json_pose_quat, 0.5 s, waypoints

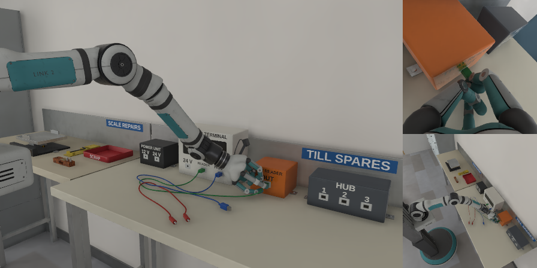R 782 -401 49, 39 -76 -52, -89 -17 -42, 36, tips 0 31 94, -6 2 129, 14 20 148, -17 16 148, 17 6 111. Base. Camera -189 -672 438, 87 45 -21, 46 -89 0
{"arm": {"position": [0.782, -0.401, 0.049], "rotation": [0.144, 0.605, -0.626, 0.471], "gripper": 0.036, "thumb": [0.000, 0.031, 0.094], "index": [-0.006, 0.002, 0.129], "middle": [0.014, 0.020, 0.148], "ring": [-0.017, 0.016, 0.148], "little": [0.017, 0.006, 0.111]}, "base": [0.000, 0.000, 0.000]}

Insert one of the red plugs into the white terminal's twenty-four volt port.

{"arm": {"position": [0.781, -0.401, 0.050], "rotation": [0.143, 0.605, -0.626, 0.471], "gripper": 0.033, "thumb": [0.000, 0.028, 0.101], "index": [-0.018, 0.006, 0.113], "middle": [0.013, 0.018, 0.147], "ring": [-0.014, 0.016, 0.147], "little": [0.019, 0.006, 0.110]}}
